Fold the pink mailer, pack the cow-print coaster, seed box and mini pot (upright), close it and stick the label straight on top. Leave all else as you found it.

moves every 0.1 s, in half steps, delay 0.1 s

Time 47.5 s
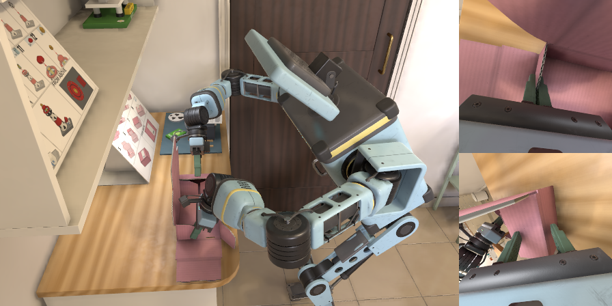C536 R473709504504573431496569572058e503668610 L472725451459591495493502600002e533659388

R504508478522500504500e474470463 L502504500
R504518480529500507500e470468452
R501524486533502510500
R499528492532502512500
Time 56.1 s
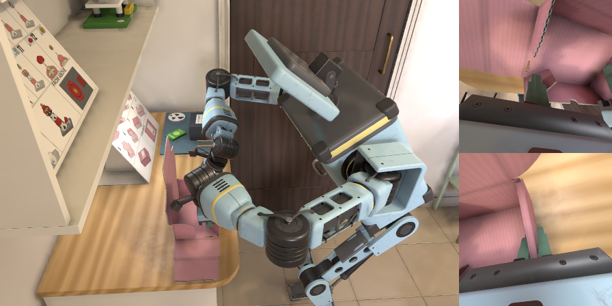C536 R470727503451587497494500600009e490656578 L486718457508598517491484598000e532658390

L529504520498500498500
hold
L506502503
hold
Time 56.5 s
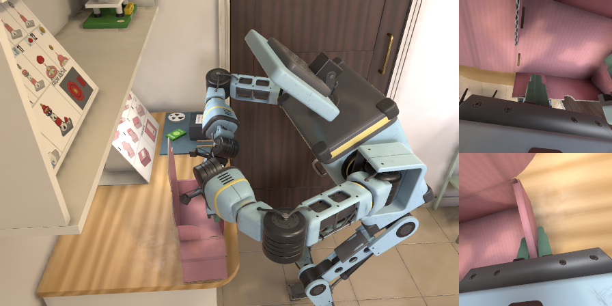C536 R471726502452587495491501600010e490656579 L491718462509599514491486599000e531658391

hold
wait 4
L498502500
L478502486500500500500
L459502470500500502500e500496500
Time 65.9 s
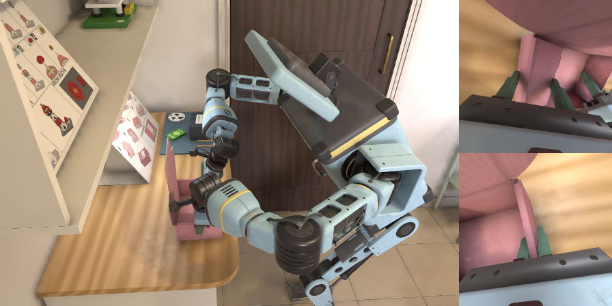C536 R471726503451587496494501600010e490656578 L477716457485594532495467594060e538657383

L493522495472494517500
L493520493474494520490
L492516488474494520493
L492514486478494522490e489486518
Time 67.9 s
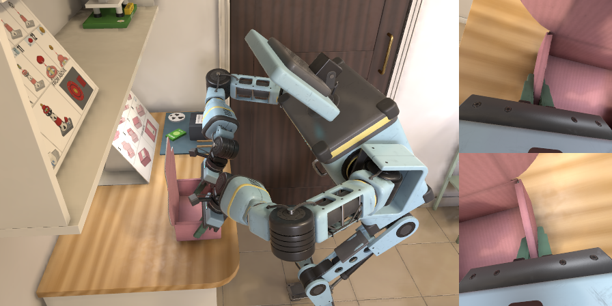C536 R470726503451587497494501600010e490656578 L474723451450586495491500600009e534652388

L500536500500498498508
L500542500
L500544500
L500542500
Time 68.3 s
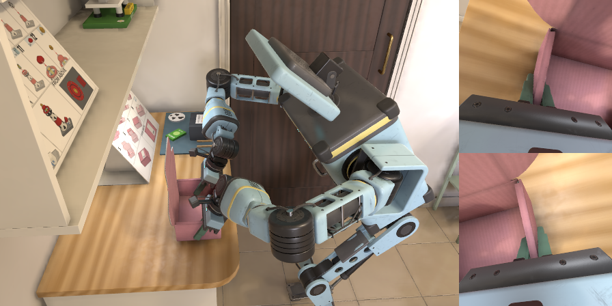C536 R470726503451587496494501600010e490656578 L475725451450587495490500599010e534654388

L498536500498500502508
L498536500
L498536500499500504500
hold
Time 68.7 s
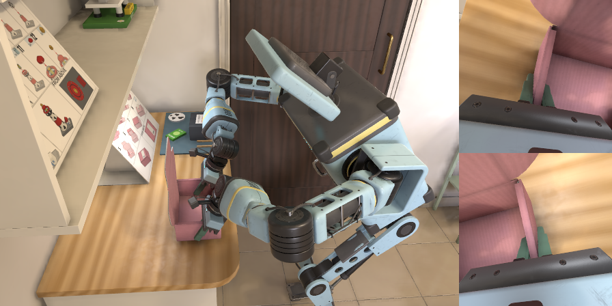C536 R470726503451587496494501600010e490656578 L475726451452587495490500600010e534654388

L498530500499500504525
L502508500500500502500
L508478501500500502500
L512450502500500502500e509464494
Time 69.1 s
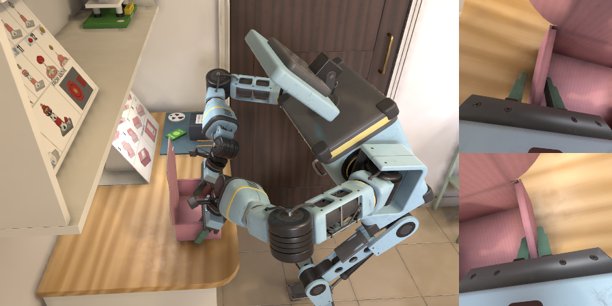C536 R470726503451587496494501600010e490656578 L475725451453588496490500600035e534654388

L512432500500500498500
L515418497499500492500
L516410491503500486500
L506432479516506489500
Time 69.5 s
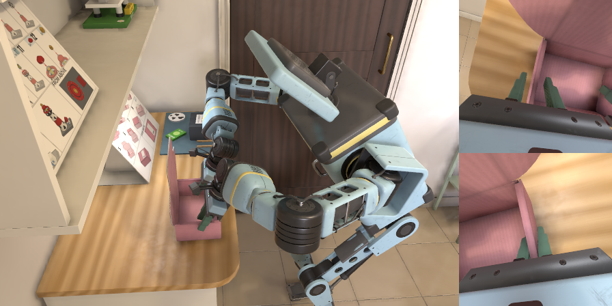C536 R470726503451587496494501600010e490656578 L479709451457590496490500600035e537645386

L494460464530512493491
L487478451533512496500
L483480448535512496482
L483480448535514496500
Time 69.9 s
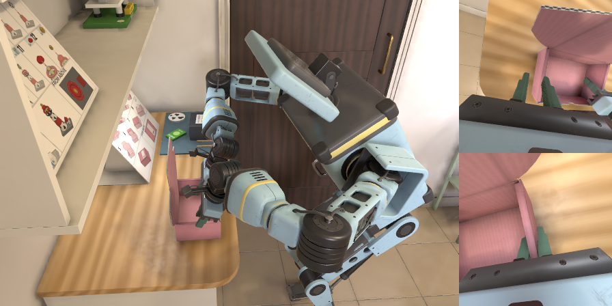C536 R470726503451587497494500600010e490656578 L478701444462591515497483598026e548645376

L483482448533514498483
L472482452533512498500
L455484459533512496500e501526496
L428488471533510498500e466524518
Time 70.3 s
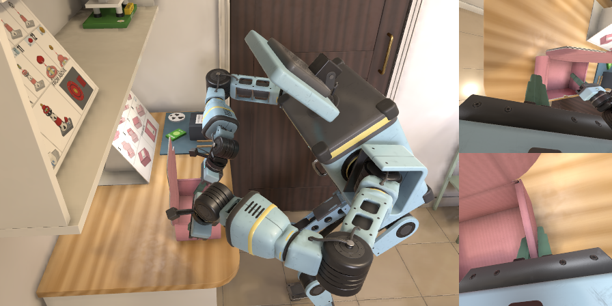C536 R470726503451587497494501600010e490656578 L474696433467585542505457590000e557652368

L409490487531510499500
L418496515527508499500
L442500538520506500500
L484500546514504501500
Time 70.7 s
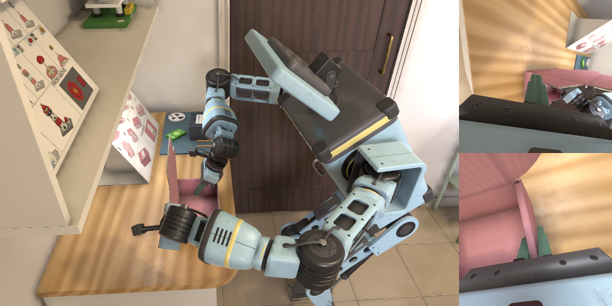C536 R470726503451587497494500600010e490655578 L457693430473573563511437577000e547658375

L523500543508502501500
L550500527
L562502519499500504500
L560506525499500508500e549492464
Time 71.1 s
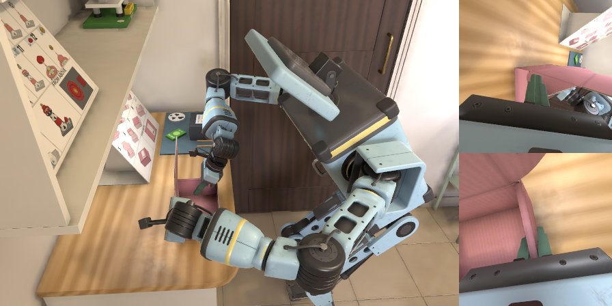C536 R470726503451587496494501600010e490656578 L462693439473568568513432572000e547661374

L554506538496500509500
L537500552490498510500
L520496559485496514500
L502496555479492516500
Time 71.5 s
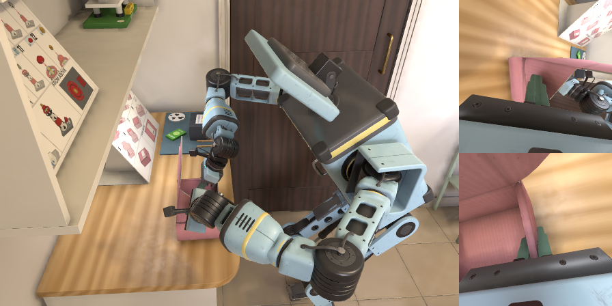C536 R471726503451587495492502600010e490656579 L472694448466569564517438577000e555658369

L490496545474488518500
L479494537471486515500
L472496531469486513500
L464498528469484513500
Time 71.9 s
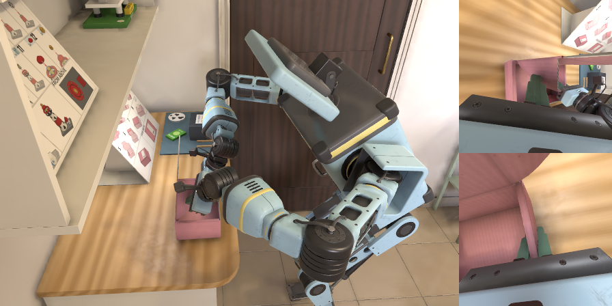C536 R470726503451587495493502600010e490656579 L470692457452575545516457589000e549649374

L457500523471482513500
L444502518476484508500e450470560
L439506513482488501500e452478562
L458504507
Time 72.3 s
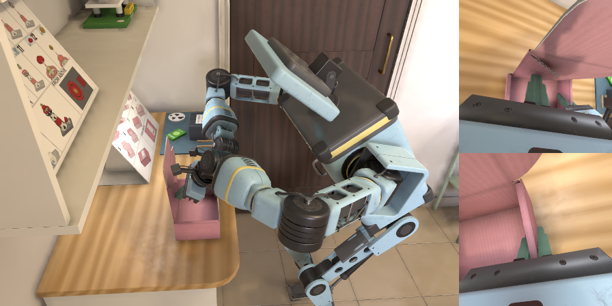C536 R470726503451587497494500600010e490656578 L460692462442578524508476597000e539642385

L488502500
L525498494505502495500
L554498492510506488500
L564498485513508484500
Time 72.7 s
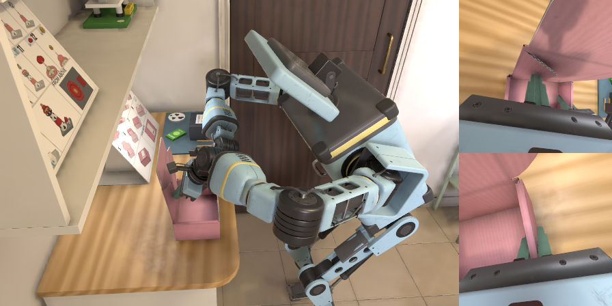C536 R470726503451587497494500600010e490656578 L459693462444580523506477597000e537641388

L563498477515506482500
L559500468514506478500
L552502463512506478500
L531500475509504485500
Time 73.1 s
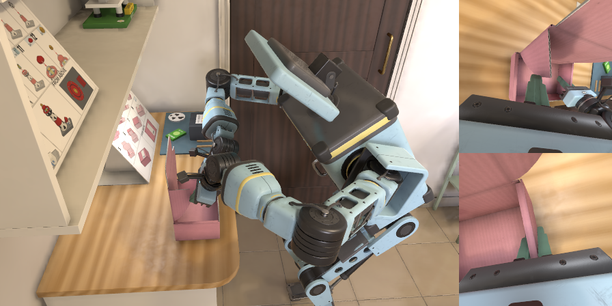C536 R470726503451587497494500600010e490656578 L473692457456583533507466594000e545643378

L510500492
L500502500
hold
hold
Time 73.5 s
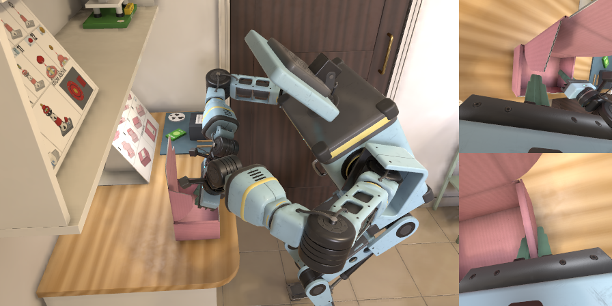C536 R470726503451587497494500600010e490656578 L477692454462585537506462592000e549644375

hold
hold
L498502498
hold
hold
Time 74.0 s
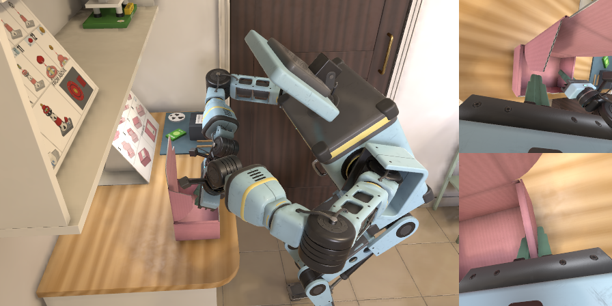C536 R470726503451587497494500600010e490656578 L478692454462585537506462592000e549645375

hold
R504486503500496500525e503484507 L501502494498500500535
R508456503501494496500e506466513 L504504487496498499500
R511430504501496494500e507456516 L509504485496498499500
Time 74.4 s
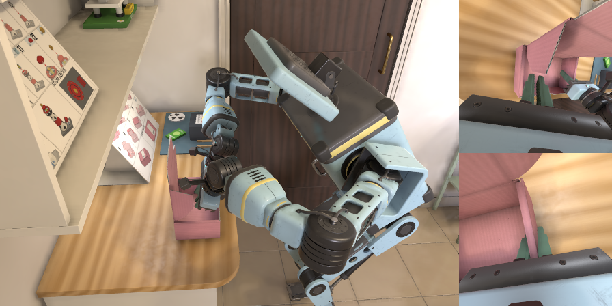C536 R471724504452588496492500600017e490654579 L478692453462585536506463593013e549644375

R517424507500498490540e511458520 L509504485496498499500e509492496
R516420515499504482540e513458527 L507502485496498499500e509492496
R515430529499514471540e515466531 L506504487e507498497
R511452549497528459535 L507506485496500497500
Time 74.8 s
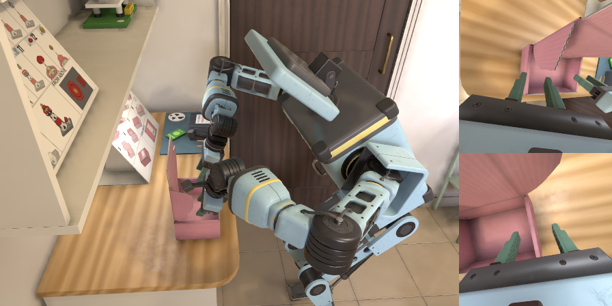C536 R474709506460591496492501600063e492645583 L479693450462586534505465594035e551643373

R504472568497540451500 L507504485496498499500
R492486590496540455500 L507504485496498499500
R481492604496536467500 L509504485496498499500
R473496615497528483500e540512581 L508502487496498499500
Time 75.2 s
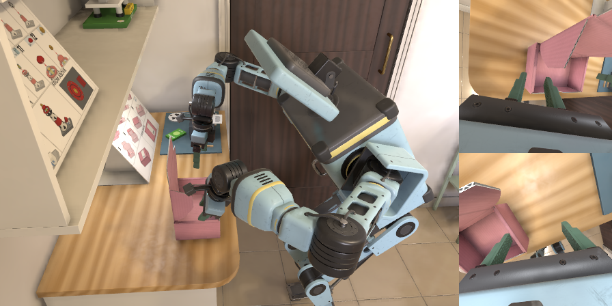C536 R474701523494600500522501598098e497645595 L481694446462587531503468595035e553643372

R464500621501520496500e550506584 L506502487496498497500
R461502625502516502500 L507504485496500497500
R459502625501516504500 L507506485496500499500
R459504625501516504500 L509504485496498499500
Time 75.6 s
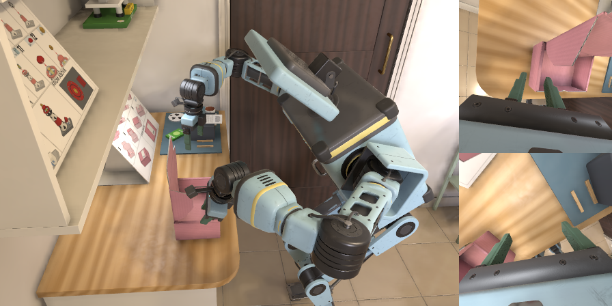C536 R466701550498600500537501593098e507648613 L483695443463589528502471596035e555643371

R459504625501516504500 L509502485496498499500
R459504625501516504500e549510545 L507504485496498499500
R459504623501516504500e542504536 L507506485494498497500
R459502623501516504500 L507504485
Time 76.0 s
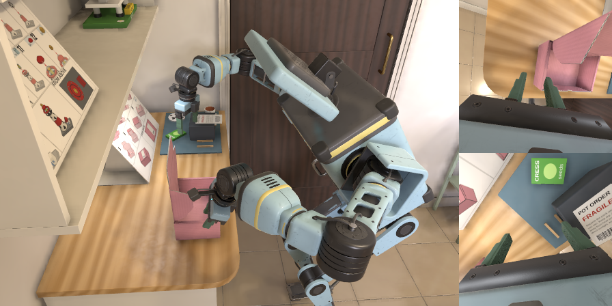C536 R457702578495600500548502588098e518652626 L484696439463590524500474597035e557643369

R459504625501516504500 L506504487496498499500
R461504623501516504500 L509504485496498499500
R459502625501516504500 L507502485496500499500
R459502623501516504500 L507504485496500499500
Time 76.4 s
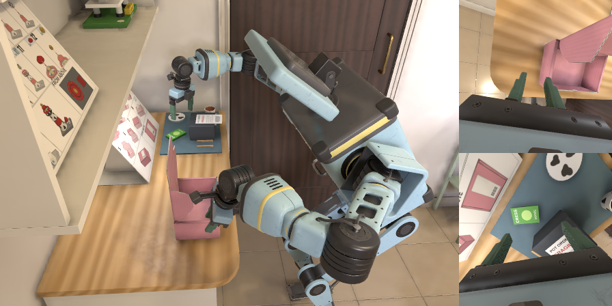C536 R449702603492600501557503582098e524654631 L486696437464591522499476597035e559643368

R459504623501516504500e493496495 L507504485496498499500e504502499
R458502620501516506500e482492487 L506504487496498497500e507496497
R461500615501514506500 L506504487496498497500
R475502573502510502500 L504502491
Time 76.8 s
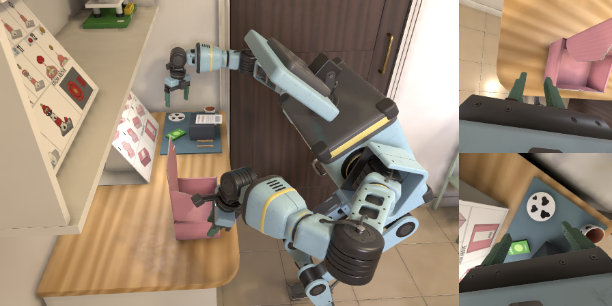C536 R441703630490599502567505574098e523654630 L487697433465592519498479598035e561643368

R490500523
hold
L502500500
hold
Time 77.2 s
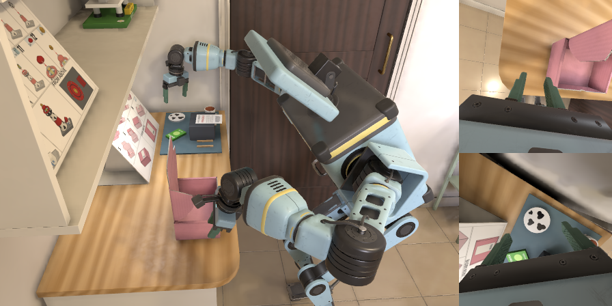C536 R438703640489599503570505571098e520654627 L488697432465592518497480598035e561643367

hold
hold
L502498500
hold
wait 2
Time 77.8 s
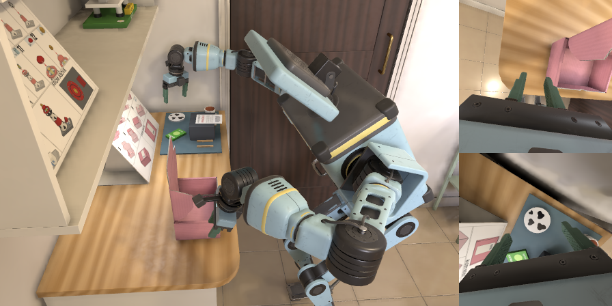C536 R437703639489599503570505571098e520654627 L488697432465592518497480598035e561643367

R498530498499502496500
R499558496496502489500
R499570496494502487500
R501568496496504489500
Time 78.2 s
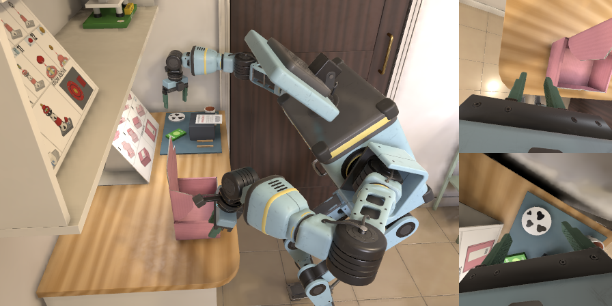C536 R437712639494600501571503570098e517656626 L488697432465592518497480598035e561643367

R500564498498504491500
R500558498499502494497 L500500500
R500542500
R500522500
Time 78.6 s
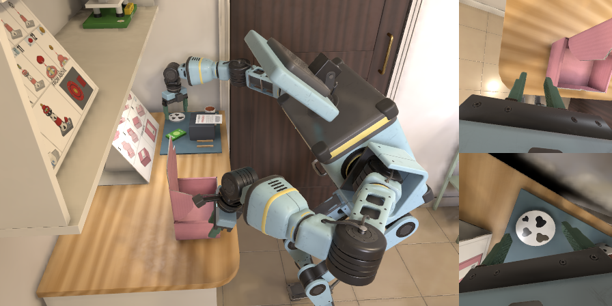C536 R437725638500600500573500569098e512662621 L488697432465592518497480598035e561643367

R500508500
hold
R500500500500500500497
hold
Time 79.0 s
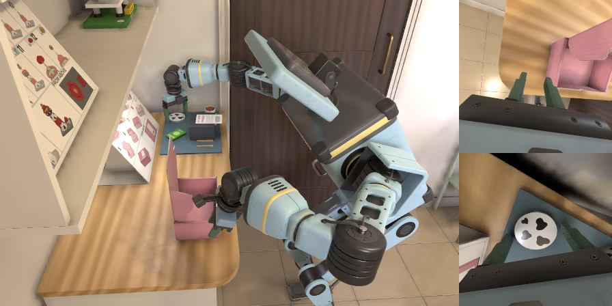C536 R437727638500600500573500569092e512663621 L488697432465592518497480598035e561643367

R500500500500500500497
hold
R500500500500500500497
hold
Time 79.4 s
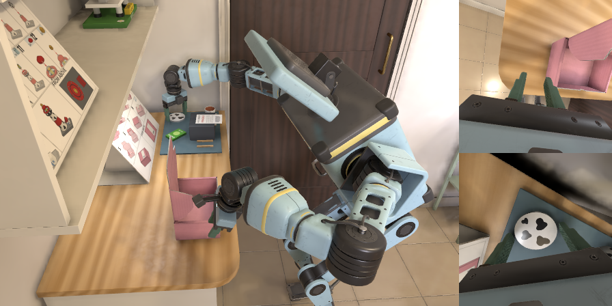C536 R437727638500600500573500569089e512663621 L488697432465592518497480598035e561643367

R500500500500500500497
hold
R500500500500500500497
hold
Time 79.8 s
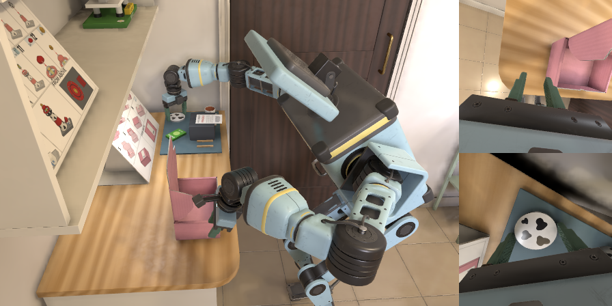C536 R437727638500600500573500569080e512663621 L488697432465592518497480598035e561643367

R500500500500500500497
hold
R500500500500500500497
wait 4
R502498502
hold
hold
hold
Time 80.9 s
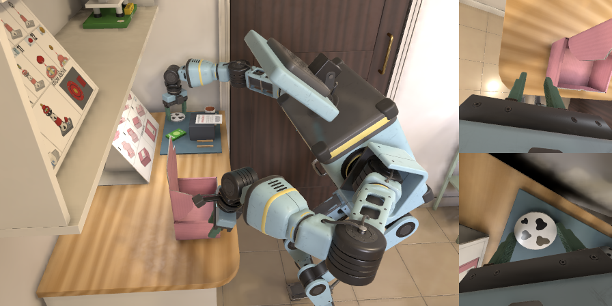C536 R438727639500600500573500569079e512663621 L488697432465592518497480598035e561643367

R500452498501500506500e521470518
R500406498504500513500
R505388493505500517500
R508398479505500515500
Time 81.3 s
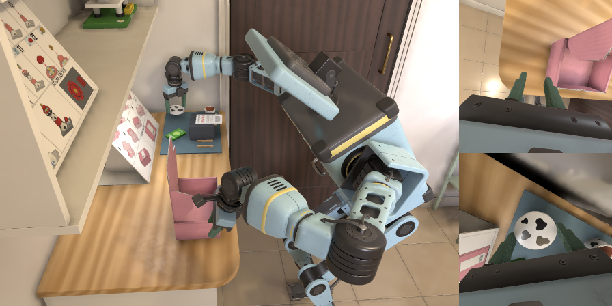C536 R438714638494600502572503569080e516657625 L488697432465592518497480598035e561642367

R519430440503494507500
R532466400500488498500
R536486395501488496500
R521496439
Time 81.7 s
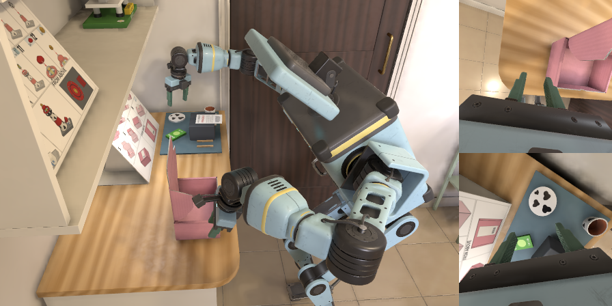C536 R443700623489599504568505573076e524654631 L488697432465592518497480598035e561643367

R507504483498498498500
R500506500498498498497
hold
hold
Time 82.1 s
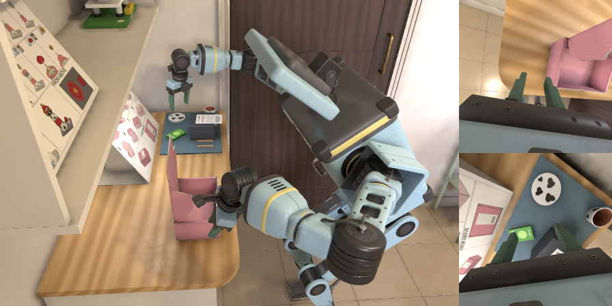C536 R444700618489599503567505574073e525654631 L488697432465592518497480598035e561643367

R491518529498504498525
R479536559499506496500
R475544571499508496500
R476544567499508496500
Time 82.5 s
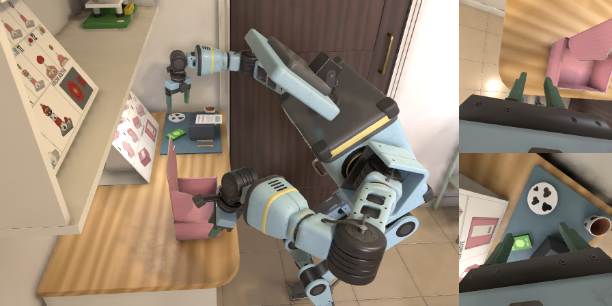C536 R442705626492600503569504572096e523655630 L488697432465592518497480598035e561643367

R480552555497506493500
R485562540497504493500
R492570521497502493500
R497570508499500494496
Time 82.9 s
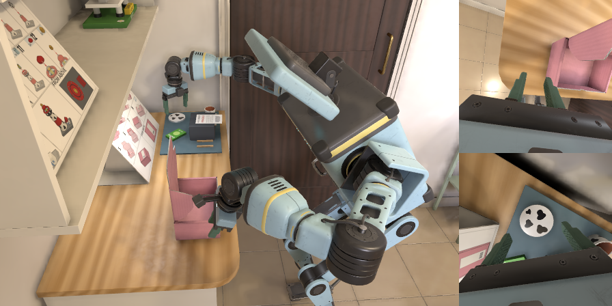C536 R438716637497600501572502569098e516659625 L488697432465592518497480598035e561643367

R498550500499500496500
R500526500
R500510500500500500496
R500502500
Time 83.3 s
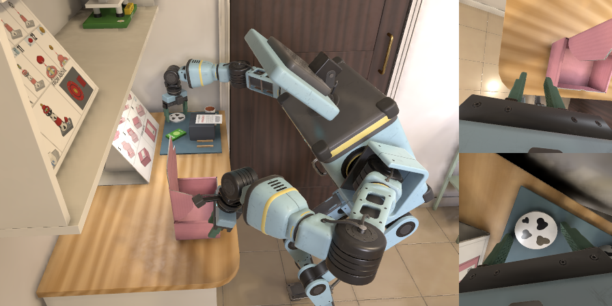C536 R438727638500600500572500569090e512663621 L488697432465592518497480598035e561643367

R500498500502500500496
R500498500
R500500500500500500496
hold
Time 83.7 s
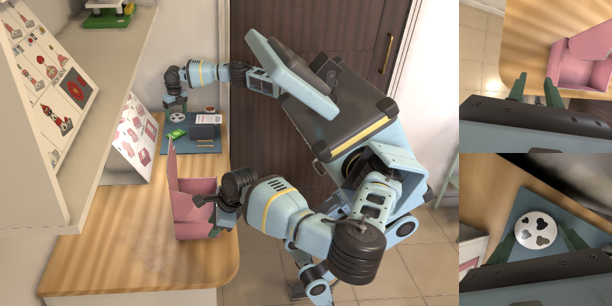C536 R438727637500600500572500569086e513663621 L488697432465592518497480598035e561643367

R500500500500500500496
hold
R500500500500500500496
hold
R500500500500500500496
hold
R500500500500500500505
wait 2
R500454500501500506500e519470518
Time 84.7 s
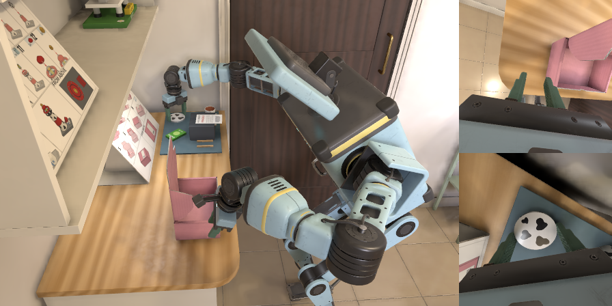C536 R438727637500600500572500569078e512664621 L488697432465592518497480598035e561643367

R500406498504500513500e534456535
R505386495505500515500e538460535
R509396483506500513500
R519426442502494509500
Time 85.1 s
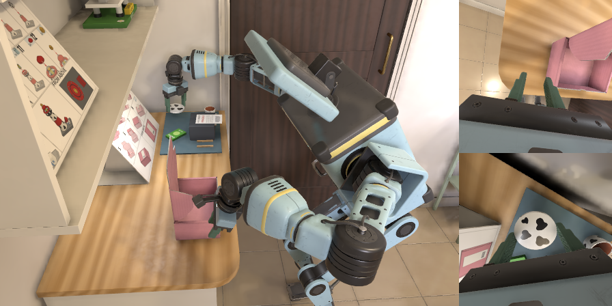C536 R438711637492600503572504569078e519657627 L488697432465592518497480598035e561643367

R532462402500488500500
R540484381499486496500
R541498375499486496500
R543502374499486494500e495494495
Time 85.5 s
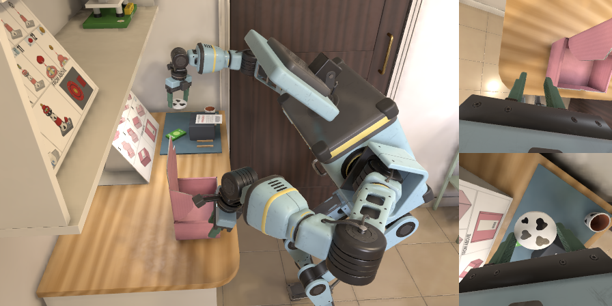C536 R444700618489599504567505574078e525655631 L488697432465592518497480598035e561643367

R544502372499486494500e486490489
R542502371499486496500e479490484
R544504372497486493500e471494479
R544502372497486493500e463488469
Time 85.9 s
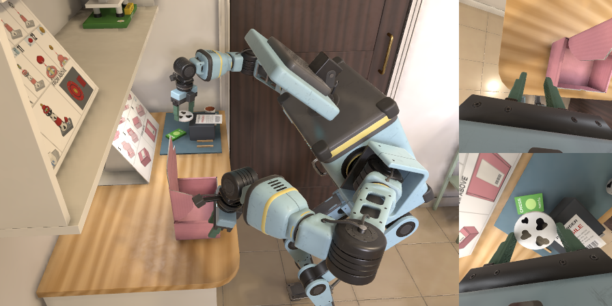C536 R452700594491600503560503580078e523653630 L488697432465592518497480598035e561643367

R542502371499486494500
R541500373499486496500
R544502372499486496500
R543500374499486496500e445486435
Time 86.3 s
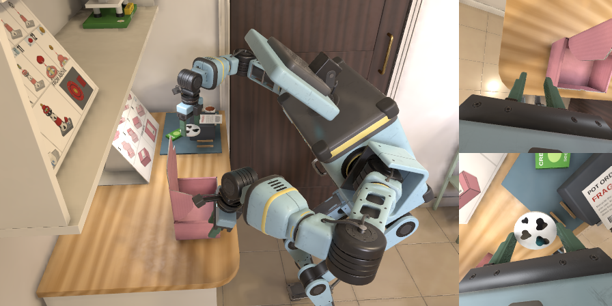C536 R463700563495600501550501587078e514651622 L488697432465592518497480598035e561643367

R541500375499486494500e446482429
R537500375499486496500e446486419
R536502372499486496500e447488409
R527500373499486496500e451490400
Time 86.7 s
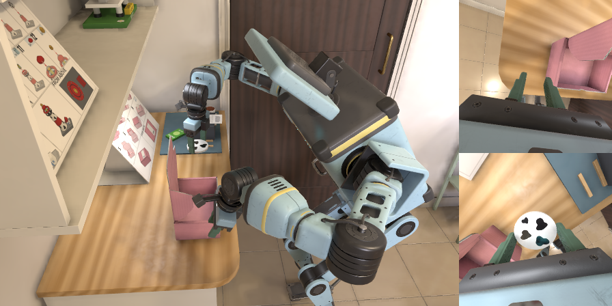C536 R472700534498600501541500591078e501648605 L488697432465592518497480598035e561643367

R517500371498484498500e457492390
R508502369498482500500e464496384
R502502368500482500500e474496377
R500502368500484502500
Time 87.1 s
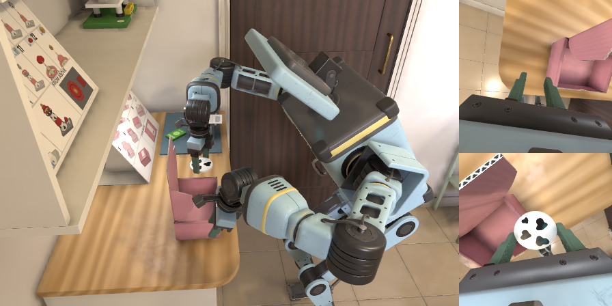C536 R476700510500600500531499595078e492646581 L488697432465592517497480598035e561643367

R499506372498484502500
R496524389498486500500
R493546415500488502500
R494570454e503532452
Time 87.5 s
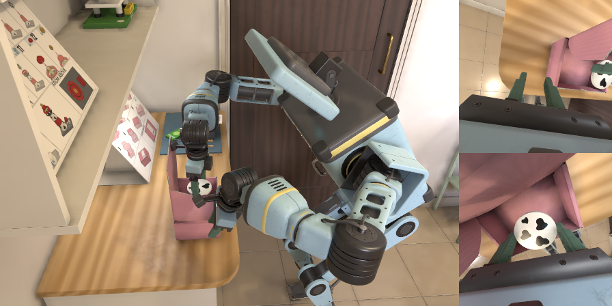C536 R476703478501600500518499598078e490648554 L488697432465592518497480598035e561643367

R492582486e499536484
R491588502498500500500e496544497
R495584503
R498556502
